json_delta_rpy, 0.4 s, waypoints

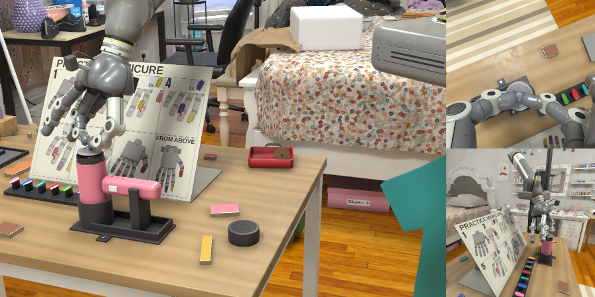R 414 626 171, -9 43 -90, 98 21 0, 4, tips 0 -16 158, 30 105 171, 0 11 160, -30 105 171. Base. Camera -633 968 558, 80 -49 -35, -53 -85 -2

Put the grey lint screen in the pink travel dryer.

{"arm": {"position": {"x": -0.2, "y": 1.3, "z": -4.9}, "grip": 0.00, "thumb": {"thumb_x": 0.0, "thumb_y": 2.2, "thumb_z": -1.0}, "index": {"index_x": 0.0, "index_y": 0.3, "index_z": -0.2}, "middle": {"middle_x": 0.0, "middle_y": -3.8, "middle_z": -1.9}, "ring": {"ring_x": 0.0, "ring_y": 1.8, "ring_z": -0.7}}}
